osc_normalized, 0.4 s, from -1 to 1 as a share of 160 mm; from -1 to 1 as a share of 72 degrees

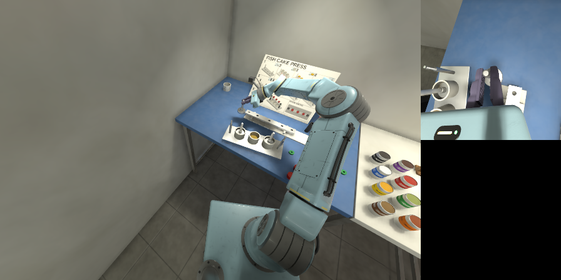R 701 90 140, 11 78 -61, 99 -12 2, 11. Camera 14 195 637, 61 8 -79, 13 -99 0

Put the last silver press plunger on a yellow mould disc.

[-0.368, -0.131, 0.056, 0.000, -0.007, 0.235, 1.00]
